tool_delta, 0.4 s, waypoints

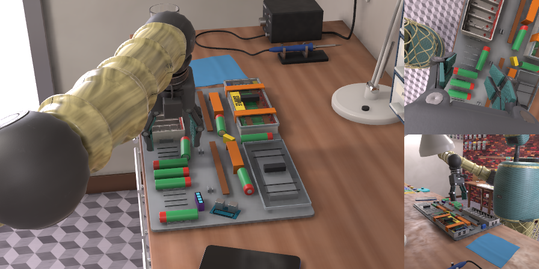R -69 641 1079, -3 96 29, 99 -1 13, 73. Camera 713, -1 51 86, 100 2 0

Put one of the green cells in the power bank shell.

R462492501500506499500
